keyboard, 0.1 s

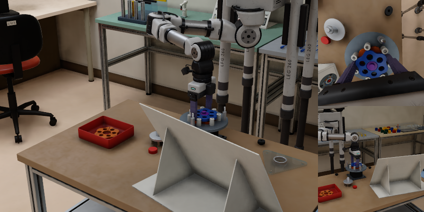R 140 700 1539, 0 100 0, 60 0 80, 85. Base. Camera 1591, -1 40 92, 100 1 0

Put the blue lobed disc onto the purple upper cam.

> z11
